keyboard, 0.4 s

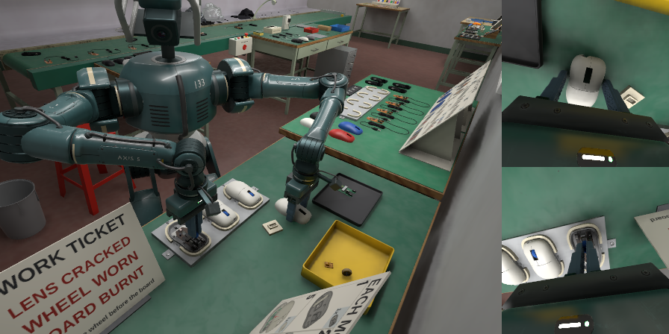R -99 533 487, 0 100 0, -62 0 -78, 6. L 176 587 631, 0 100 0, -62 0 -78, 67. Base. Camera 601, 4 57 82, 100 -7 0

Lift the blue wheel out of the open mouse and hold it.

R> a14 r26 s71 j1 L> a1 r30 x32
